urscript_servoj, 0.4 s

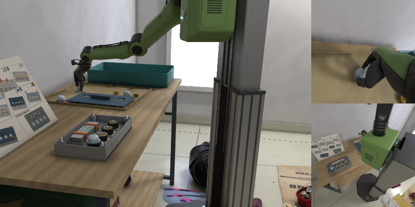R joints 33 35 44 -57 53, 546 -583 27, 0 0 -100, 39 -92 0, 19, tips 15 23 124, 15 69 125, 6 44 72, -10 40 64. Torso joints 760. Base. Camera 488 1226 461, -19 -94 -28, -98 20 2
servoj([0.5679, 0.6078, 0.7663, -1.0009, 0.9251])
rq_move(205)
set_thumb([0.015, 0.023, 0.124])
set_index([0.015, 0.069, 0.125])
set_middle([0.006, 0.044, 0.072])
set_ring([-0.010, 0.040, 0.064])
set_torso([0.760])
set_base([0.000, 0.000, 0.0000])

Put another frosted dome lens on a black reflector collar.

servoj([0.5409, 0.6234, 0.9064, -1.1221, 0.9214])
rq_move(245)
set_thumb([0.016, 0.031, 0.123])
set_index([0.016, 0.061, 0.124])
set_middle([0.006, 0.044, 0.068])
set_ring([-0.010, 0.040, 0.060])
set_base([0.000, 0.000, 0.0001])
